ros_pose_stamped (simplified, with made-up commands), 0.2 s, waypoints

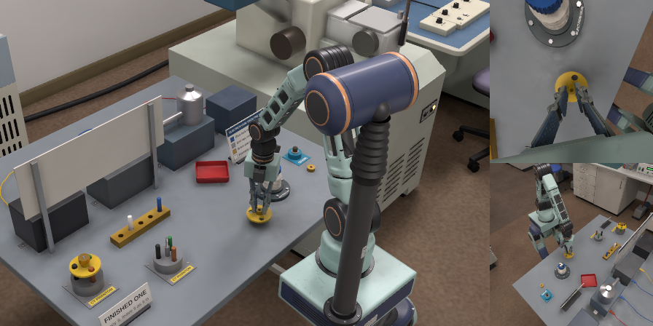R 401 -58 57, 0 1 -100, -83 -56 0, 19. Base. Camera -646 999 1317, 58 -55 -59, -67 -74 3
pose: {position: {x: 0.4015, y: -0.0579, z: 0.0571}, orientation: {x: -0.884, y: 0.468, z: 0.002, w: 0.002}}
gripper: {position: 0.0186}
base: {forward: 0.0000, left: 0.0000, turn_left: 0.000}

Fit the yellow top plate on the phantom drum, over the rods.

pose: {position: {x: 0.4016, y: -0.0503, z: 0.1021}, orientation: {x: -0.898, y: 0.441, z: 0.002, w: 0.002}}
gripper: {position: 0.0000}
base: {forward: -0.0001, left: -0.0001, turn_left: 0.000}
